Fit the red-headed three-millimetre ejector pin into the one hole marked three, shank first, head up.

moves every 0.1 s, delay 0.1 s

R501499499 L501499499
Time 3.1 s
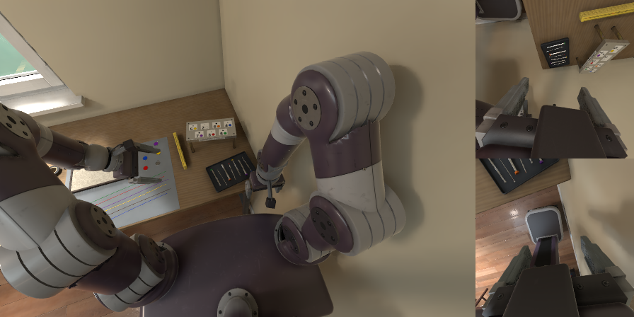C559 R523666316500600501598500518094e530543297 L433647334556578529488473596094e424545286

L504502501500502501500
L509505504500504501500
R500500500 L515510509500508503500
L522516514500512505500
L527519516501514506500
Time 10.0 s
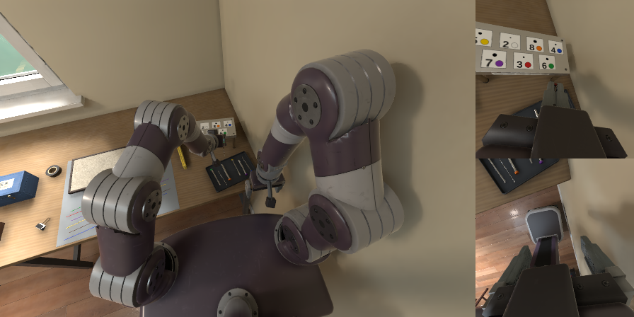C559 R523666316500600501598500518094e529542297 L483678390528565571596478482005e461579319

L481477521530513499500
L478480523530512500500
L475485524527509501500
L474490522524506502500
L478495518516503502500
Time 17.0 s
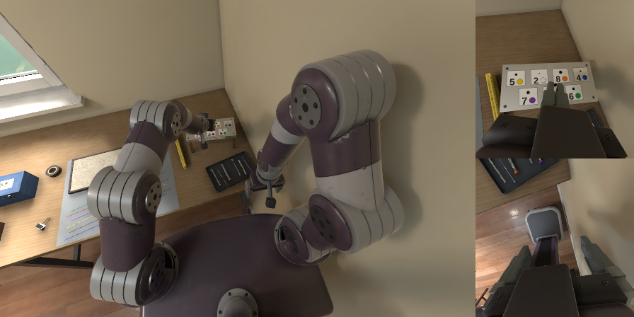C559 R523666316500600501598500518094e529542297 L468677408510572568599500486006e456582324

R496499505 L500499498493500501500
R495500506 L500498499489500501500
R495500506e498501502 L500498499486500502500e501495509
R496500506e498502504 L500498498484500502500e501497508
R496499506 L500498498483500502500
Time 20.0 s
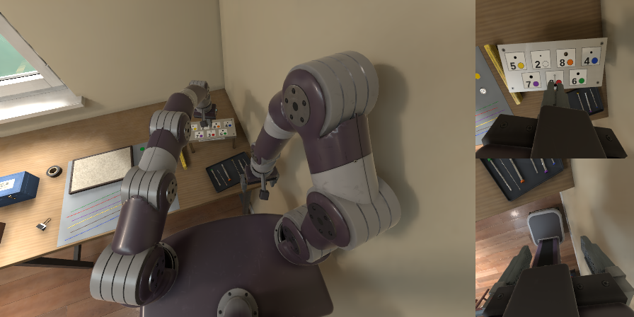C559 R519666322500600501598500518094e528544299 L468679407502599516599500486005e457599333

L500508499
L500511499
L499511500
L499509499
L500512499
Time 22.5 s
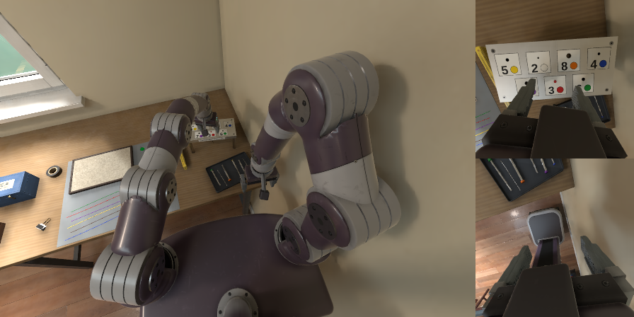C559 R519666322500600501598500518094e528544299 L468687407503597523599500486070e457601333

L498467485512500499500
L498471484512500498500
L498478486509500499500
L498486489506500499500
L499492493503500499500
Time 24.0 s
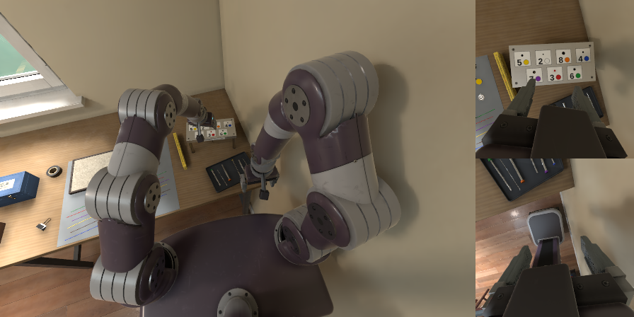C559 R519666322500600501598500518094e528544299 L467671399507590544599500486070e456573322

done
